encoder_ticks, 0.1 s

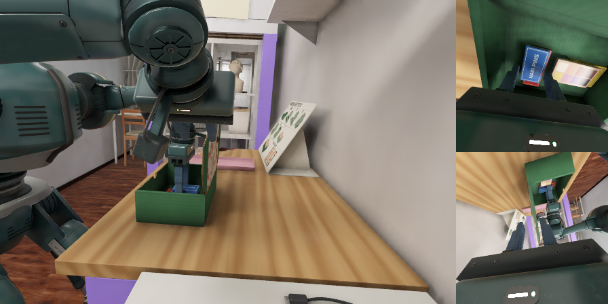R joints 104 44 -95 71 -30 79 -72, 530 -143 224, -11 82 -57, -99 -14 0, 32. L joints 103 35 -105 111 -82 80 -98, 405 111 33, -1 1 -100, 12 -99 -1, 51. Torso joints 264. Base. Camera 648 -514 285, -18 96 -23, 98 20 5
3234,2548,970,2852,1711,2950,1225,32,3218,2443,856,3316,1115,2958,929,51,264,0,0,2048

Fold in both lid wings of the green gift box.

3235,2553,969,2860,1710,2945,1229,30,3260,2449,894,3308,1168,3007,916,56,264,0,0,2048
